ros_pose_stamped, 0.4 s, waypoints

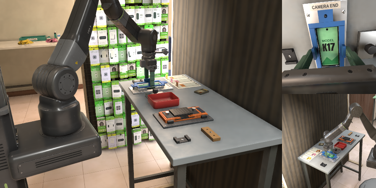R 545 209 47, 0 0 -100, -18 -98 0, 82. Base. Camera -44 -893 439, 41 84 -35, 89 -45 -3
pose: {position: {x: 0.5452, y: 0.2086, z: 0.0474}, orientation: {x: -0.996, y: 0.091, z: 0.000, w: 0.000}}
gripper: {position: 0.0821}
base: {forward: 0.0000, left: 0.0000, turn_left: 0.000}

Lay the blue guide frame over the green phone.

pose: {position: {x: 0.5447, y: 0.2079, z: 0.0387}, orientation: {x: -0.996, y: 0.090, z: 0.000, w: 0.000}}
gripper: {position: 0.0953}
base: {forward: 0.0001, left: 0.0001, turn_left: -0.001}
